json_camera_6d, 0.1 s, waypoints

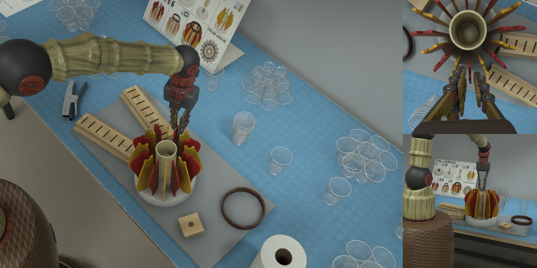R -71 -28 1301, -10 58 81, -91 -37 16, 14. Base. Camera 2096, 9 -58 -81
{"arm": {"position": [-0.071, -0.028, 1.301], "rotation": [-0.395, 0.721, -0.570, -0.913, -0.374, 0.161], "gripper": 0.014}, "base": [0.000, 0.000, 0.000]}

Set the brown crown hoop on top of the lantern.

{"arm": {"position": [-0.070, -0.033, 1.293], "rotation": [-0.396, 0.721, -0.568, -0.914, -0.373, 0.163], "gripper": 0.014}, "base": [0.000, 0.000, 0.000]}
